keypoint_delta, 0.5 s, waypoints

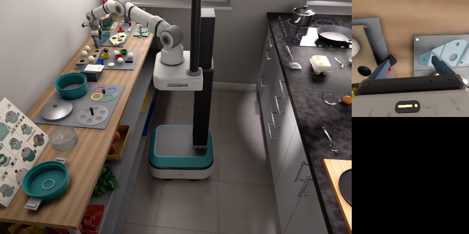R -620 1062 2128, 1 99 11, 4 -11 99, 110. Base. Camera 1106, -1 66 75, 100 1 0

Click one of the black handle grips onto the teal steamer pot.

R500485499500500503500498502 B500500500
